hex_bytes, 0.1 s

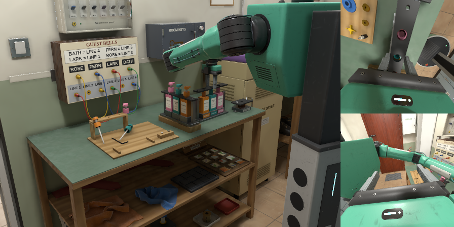R 434 76 1443, -80 7 -60, -60 -4 80, 110. L 225 411 1666, 1 100 0, 66 -1 -75, 41. Base. Camera 594, -1 32 95, 100 2 0

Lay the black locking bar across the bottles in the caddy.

80080080080080080000080080084D800800800B74800800800
